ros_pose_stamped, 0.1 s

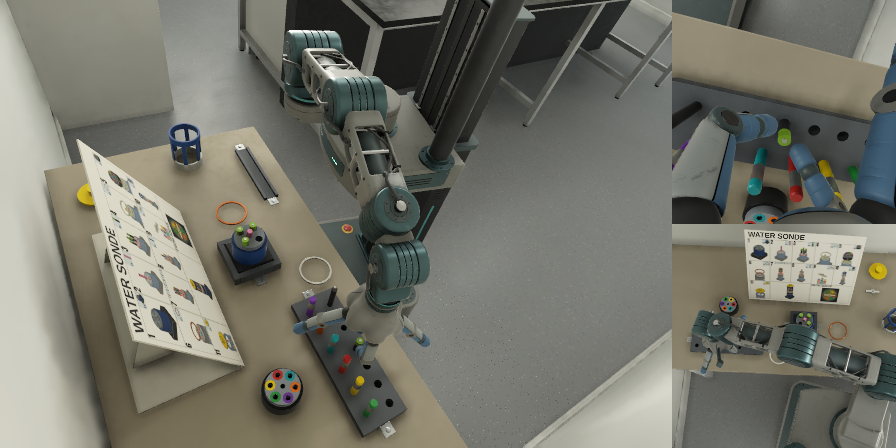R 246 512 61, 0 -1 -100, 34 94 -1, 26, tips 0 -22 158, 124 0 138, 0 22 157, -124 0 138. Camera 525 795 819, -32 -57 -76, -94 31 16
pose: {position: {x: 0.2455, y: 0.5121, z: 0.0609}, orientation: {x: 0.173, y: 0.985, z: -0.004, w: 0.001}}
gripper: {position: 0.0256}
thumb: {thumb_x: 0.0000, thumb_y: -0.0224, thumb_z: 0.1575}
index: {index_x: 0.1237, index_y: 0.0000, index_z: 0.1384}
middle: {middle_x: 0.0000, middle_y: 0.0222, middle_z: 0.1571}
ring: {ring_x: -0.1237, ring_y: 0.0000, ring_z: 0.1379}

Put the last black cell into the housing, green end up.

pose: {position: {x: 0.2460, y: 0.5119, z: 0.0569}, orientation: {x: 0.174, y: 0.985, z: 0.000, w: 0.001}}
gripper: {position: 0.0255}
thumb: {thumb_x: 0.0000, thumb_y: -0.0221, thumb_z: 0.1575}
index: {index_x: 0.1234, index_y: 0.0000, index_z: 0.1391}
middle: {middle_x: 0.0000, middle_y: 0.0223, middle_z: 0.1570}
ring: {ring_x: -0.1234, ring_y: 0.0000, ring_z: 0.1384}
